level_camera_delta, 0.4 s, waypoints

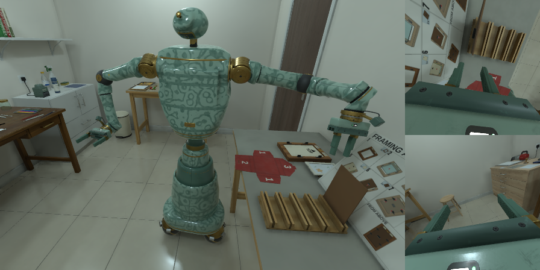R -616 503 894, -32 7 -95, -95 1 32, 110. L 509 353 587, -11 97 -21, -99 -10 6, 39. Base. Camera 573, 1 45 90, 100 -2 0

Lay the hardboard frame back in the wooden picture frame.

R500500500 L495503411486499497501 B500500500
